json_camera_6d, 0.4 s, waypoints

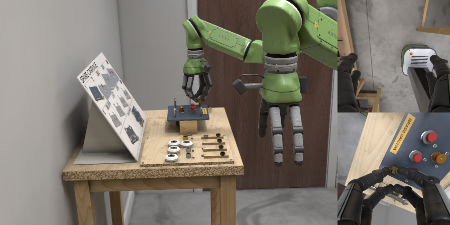R 105 -57 1599, 5 95 30, -88 18 -44, 12, tips 18 -13 146, 18 14 146, -18 6 144, -18 -7 144. L 219 63 858, 5 95 30, 1 -30 95, 126, tips 18 74 147, 18 -74 147, -18 -74 147, -18 74 147. Base. Camera 1336, -5 -95 -30
{"right": {"position": [0.105, -0.057, 1.599], "rotation": [0.473, 0.240, -0.848, -0.880, 0.182, -0.439], "gripper": 0.012, "thumb": [0.018, -0.013, 0.146], "index": [0.018, 0.014, 0.146], "middle": [-0.018, 0.006, 0.144], "ring": [-0.018, -0.007, 0.144]}, "left": {"position": [0.219, 0.063, 0.858], "rotation": [-0.999, 0.046, 0.021, 0.007, -0.298, 0.955], "gripper": 0.126, "thumb": [0.018, 0.074, 0.147], "index": [0.018, -0.074, 0.147], "middle": [-0.018, -0.074, 0.147], "ring": [-0.018, 0.074, 0.147]}, "base": [0.000, 0.000, 0.000]}

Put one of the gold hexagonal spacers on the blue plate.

{"right": {"position": [0.105, -0.047, 1.602], "rotation": [0.474, 0.240, -0.847, -0.879, 0.181, -0.440], "gripper": 0.000, "thumb": [0.018, -0.005, 0.143], "index": [0.018, 0.001, 0.141], "middle": [-0.018, 0.001, 0.142], "ring": [-0.018, -0.002, 0.141]}, "left": {"position": [0.219, 0.064, 0.857], "rotation": [-0.999, 0.045, 0.021, 0.006, -0.298, 0.955], "gripper": 0.126, "thumb": [0.018, 0.074, 0.147], "index": [0.018, -0.074, 0.147], "middle": [-0.018, -0.074, 0.147], "ring": [-0.018, 0.074, 0.147]}, "base": [0.000, 0.000, 0.000]}
